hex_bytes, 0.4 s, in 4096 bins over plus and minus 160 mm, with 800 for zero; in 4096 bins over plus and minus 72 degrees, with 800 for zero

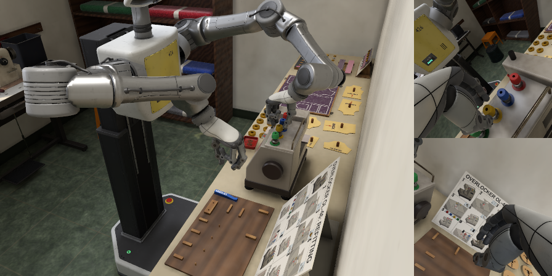R 36 603 783, 0 100 0, 90 0 -43, 24, tips 15 31 134, 25 71 135, 7 71 135, -11 43 71. L 224 614 1003, 1 100 0, 70 0 -71, 26, tips 15 -29 134, 26 -72 135, 7 -71 135, -11 -44 72. Base. Camera 894, -2 55 83, 100 4 0

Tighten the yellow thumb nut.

800800800800800800C468008008008008008008008008008008008008007F88097F68022D7BF6800800800800800800800800800800800800800800800
